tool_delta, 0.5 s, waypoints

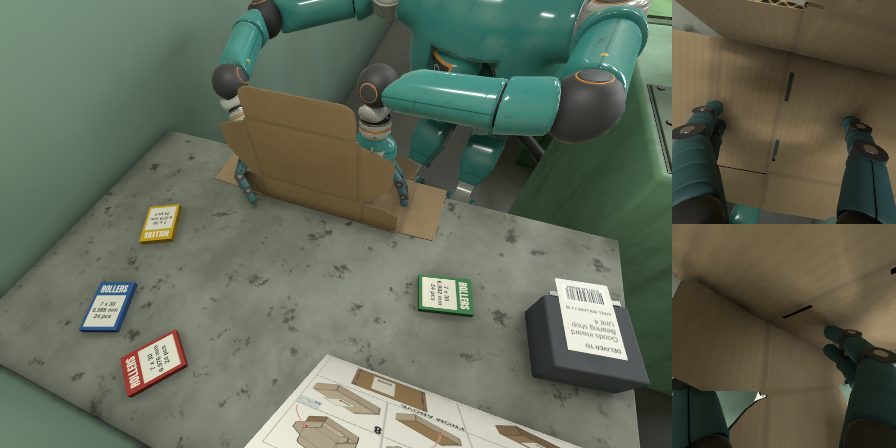R -167 550 499, 32 73 -61, 86 5 51, 91, tips 0 -56 146, 12 51 147, -12 53 147. L 49 561 481, -3 98 -18, -98 1 22, 126, tips 0 76 145, 12 -74 146, -12 -75 147. Base. Camera 1378, -4 81 58, 100 5 0

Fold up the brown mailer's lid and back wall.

R515504516501502498509t500501499i500519498m500500500 L498500509500499500492t500492503i500500500m500514504 B500500500
